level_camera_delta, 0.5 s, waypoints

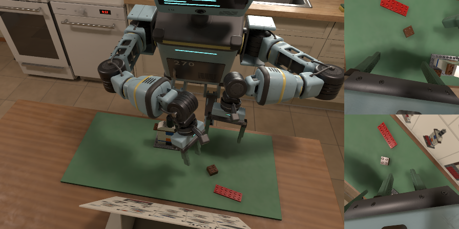R 77 713 486, 19 97 -17, -67 0 -74, 46. L 197 729 590, -7 97 -25, -96 -1 26, 110. Base. Camera 843, 1 72 69, 100 -1 0

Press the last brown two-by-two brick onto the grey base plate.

R523521505500513500500 L538488345500511499500 B500500500
